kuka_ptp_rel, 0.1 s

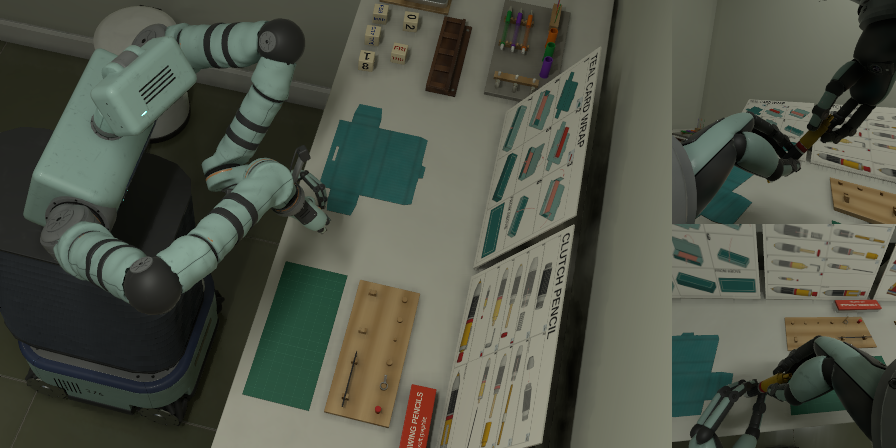R joints 142 63 -99 113 -100 72 -76, 537 -32 160, -8 60 -79, 79 -45 -42, 9, tips 12 27 105, 18 50 106, 3 48 105. L joints 141 30 -120 134 83 -143 -106, 528 4 120, 80 -47 -38, -60 -63 -49, 10, tips 12 -27 105, 18 -50 105, 3 -49 105. Torso joints 93. Base. Camera 791 -1051 1777, -11 52 -84, 97 24 2

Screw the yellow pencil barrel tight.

R: PTP_REL {A1 0.30, A2 -2.90, A3 -0.60, A4 -5.06, A5 4.02, A6 6.55, A7 2.86}
R: GRIP(0.0)
L: GRIP(0.0)
